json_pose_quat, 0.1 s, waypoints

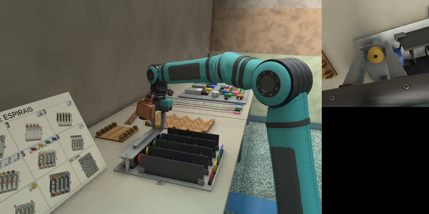R 546 -510 928, 0 0 -100, -96 28 0, 34. Base. Camera 383 656 1348, 12 -95 -27, -99 -13 2
{"arm": {"position": [0.546, -0.510, 0.928], "rotation": [0.001, -0.600, 0.800, -0.001], "gripper": 0.034}, "base": [0.000, 0.000, 0.000]}

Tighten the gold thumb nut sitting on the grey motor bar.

{"arm": {"position": [0.546, -0.511, 0.929], "rotation": [0.002, -0.748, 0.664, 0.000]}}
